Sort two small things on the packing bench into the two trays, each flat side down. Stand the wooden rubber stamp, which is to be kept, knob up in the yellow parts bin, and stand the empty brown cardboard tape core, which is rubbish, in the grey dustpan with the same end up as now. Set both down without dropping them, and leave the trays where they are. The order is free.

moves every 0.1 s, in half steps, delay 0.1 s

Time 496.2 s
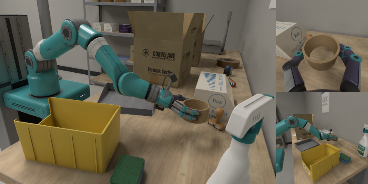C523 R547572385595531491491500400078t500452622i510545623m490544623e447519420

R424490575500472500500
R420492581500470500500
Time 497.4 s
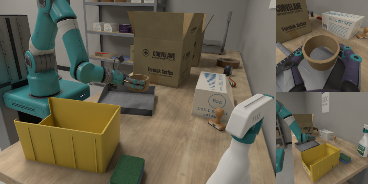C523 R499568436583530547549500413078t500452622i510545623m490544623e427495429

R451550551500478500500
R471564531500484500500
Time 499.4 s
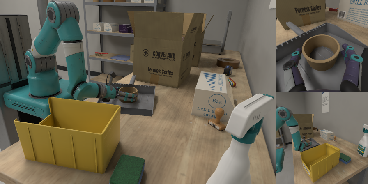C523 R490587446576530558561500421101t500441622i510556623m490557623e436506421

hold
hold
R500496500
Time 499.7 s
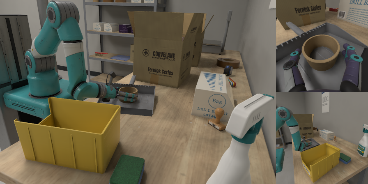C523 R490587446576530558561500421103t500441622i510558623m490558623e436506421

R500474500t500501500
R502448499
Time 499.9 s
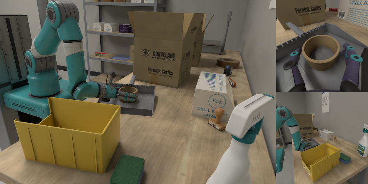C523 R490587446576530558561500421103t500441622i510558623m490558623e436506422

R509432491500504500500
R515432487500506500500
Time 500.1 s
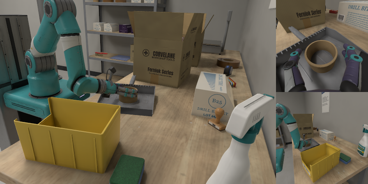C523 R490581446576530558561500420102t500442622i510558623m490558623e433502424

R515454489
hold
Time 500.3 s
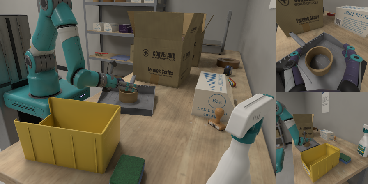C523 R492574444577531556559500419102t500442622i510558623m490558623e429497427

hold
hold
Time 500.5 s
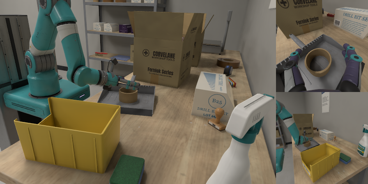C523 R492573444577531556559500419102t500442622i510558623m490558623e428495429

R526492478502508499500t500504500i500496500m500495500
R554484455500518500500t500512500i500488500m500488500
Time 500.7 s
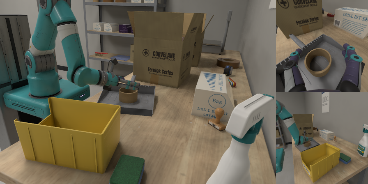C523 R492573444577530556558500419102t500442622i510558623m490558623e428495429

R575482440500524500500m500488500
R582486435500526500500t500509500i500489500m500488500
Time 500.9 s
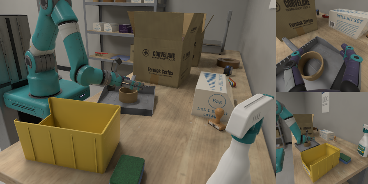C523 R499571438581530550553500415087t500449622i510551624m490550623e428496429

R585490433500528500500t500505500i500489500m500488500
R585490433500528500500t500505500i500489500m500488500
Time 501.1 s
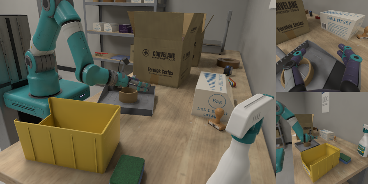C523 R508570431585530543545500411076t500454622i510545623m490544623e430497428

R583490434499528498500t500505500i500489500m500488500
R584490431499528498500t500507500i500490500m500495500
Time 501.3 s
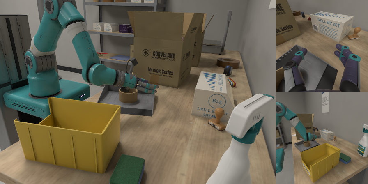C523 R516569424589530535537501407066t500456622i510538623m490536623e433499428

R585490433500530500500t500508500i500495500m500495500
R585488433500530500500t500509500i500496500
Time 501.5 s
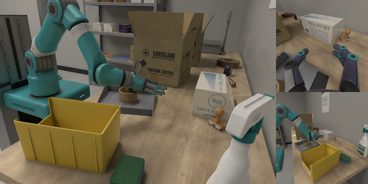C523 R525568417592530527528500404058t500460622i510533623m490533623e435502427

R587490436500530500500t500498500i500499500m500499500
R590494439500528500500t500502499i500495499m500495499
